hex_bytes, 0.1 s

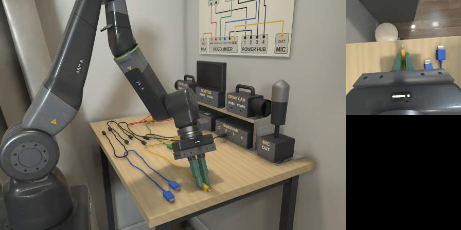R 70 359 607, 21 89 -40, -88 -1 -47, 10. Base. Camera 375, -1 27 96, 100 3 0

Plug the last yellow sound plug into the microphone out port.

8047FD7F9800800800FFF800800800
